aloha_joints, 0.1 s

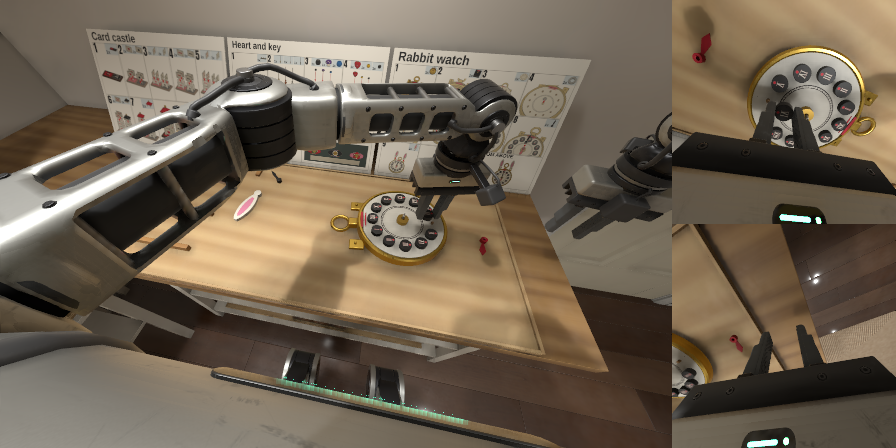R joints 66 68 -65 96 -99 94 38, 438 -380 90, 0 0 -100, -20 -98 0, 35. L joints 85 -11 -91 61 -94 88 -95, 440 -124 82, -1 0 -100, -21 98 0, 24. Torso joints 355. Base. Head 10 53. Camera 113 13 440, 59 10 -80, 17 -98 0
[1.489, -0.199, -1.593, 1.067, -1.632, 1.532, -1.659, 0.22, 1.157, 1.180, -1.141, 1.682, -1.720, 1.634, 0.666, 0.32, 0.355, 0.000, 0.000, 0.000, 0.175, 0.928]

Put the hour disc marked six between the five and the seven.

[1.466, -0.303, -1.608, 0.888, -1.642, 1.501, -1.848, 0.00, 1.157, 1.180, -1.140, 1.682, -1.720, 1.633, 0.666, 0.32, 0.355, 0.000, 0.000, 0.000, 0.175, 0.927]
